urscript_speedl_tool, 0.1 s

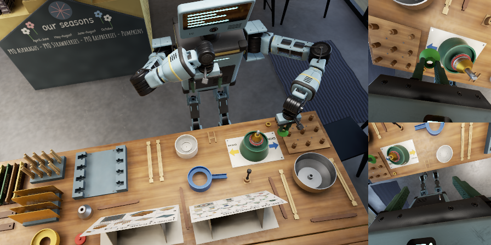R 20 974 845, 0 100 0, -99 0 -15, 110. L 418 1273 791, 1 100 0, -99 1 -17, 25. Base. Camera 1469, -7 83 56, 100 8 0

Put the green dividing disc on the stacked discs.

speedl(in_tool([0.000, 0.000, 0.000, 0.00, 0.00, 0.00]), a=5) # right
rq_move(0) # right
speedl(in_tool([-0.024, 0.204, -0.118, 0.00, 0.00, 0.00]), a=5) # left
rq_move(206) # left
set_base([0.000, 0.000, 0.00])
